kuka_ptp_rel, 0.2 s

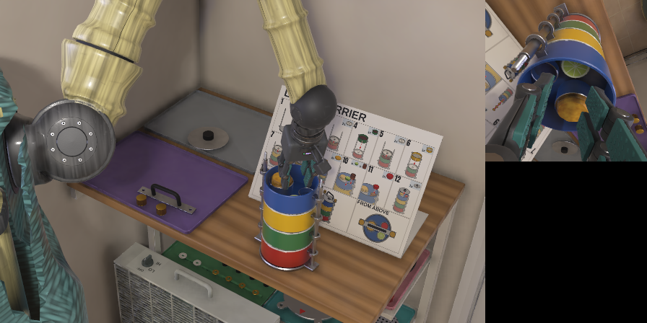R joints 151 26 -77 136 -95 43 26, 228 -661 1109, 35 -2 -94, 4 100 -1, 37. Torso joints 815. Base. Camera -882 -268 1985, 79 -20 -59, -23 -97 2

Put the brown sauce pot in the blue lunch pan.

PTP_REL {A1 -0.51, A2 -4.78, A3 -1.29, A4 -1.09, A5 -6.49, A6 3.40, A7 6.23}
